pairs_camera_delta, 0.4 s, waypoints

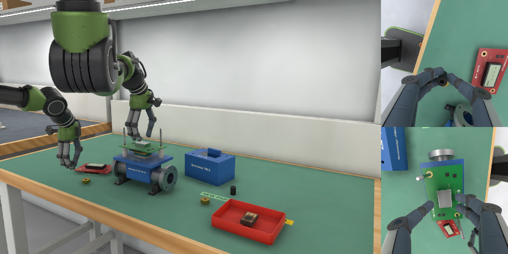R -160 25 970, 0 98 21, -54 17 -82, 40, tips 0 -29 146, 12 28 146, -12 28 146. L -412 126 1005, 0 98 21, 24 -20 95, 7, tips 0 12 145, 12 -10 146, -12 -13 146. Base. Camera 404, 0 -98 -21

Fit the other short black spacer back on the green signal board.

R: position x=+34 y=-62 z=-22 rotation rx=+0.0 ry=+2.9 rz=+0.7 grip=+2 thumb thumb_x=+0 thumb_y=-1 thumb_z=+0 index index_x=+0 index_y=+2 index_z=+0 middle middle_x=+0 middle_y=+2 middle_z=+0 | L: position x=+39 y=-60 z=-14 rotation rx=+0.0 ry=+3.8 rz=+0.9 grip=-7 thumb thumb_x=+0 thumb_y=-7 thumb_z=-2 index index_x=+0 index_y=+6 index_z=-2 middle middle_x=+0 middle_y=+6 middle_z=-2 | base forward=+0 left=+0 turn_left=+0.0
